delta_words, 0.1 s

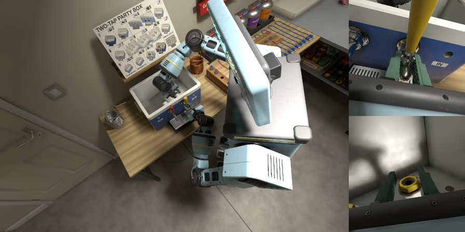R -136 932 669, 34 91 22, 77 -41 50, 42. L -66 916 558, -53 36 77, 83 2 56, 23. Base. Camera 1079, -14 87 46, 99 16 0

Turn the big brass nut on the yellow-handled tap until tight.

R left 2 down 1 near 1 tipnear 10 tipleft 15 L right 0 tipaway 0 close 23 B500500500
